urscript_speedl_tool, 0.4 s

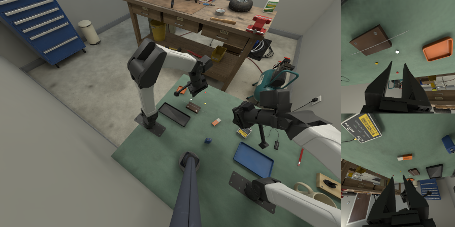R 324 502 244, -21 80 56, -83 15 -53, 24. L 140 578 472, 33 93 14, -34 -2 94, 30. Camera 628, 0 87 49, 100 0 0

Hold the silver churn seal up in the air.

speedl(in_tool([-0.050, 0.145, -0.003, -0.56, 0.29, -0.70]), a=5) # right
rq_move(173) # right
speedl(in_tool([0.000, -0.004, 0.013, 0.01, 0.00, 0.00]), a=5) # left
rq_move(153) # left
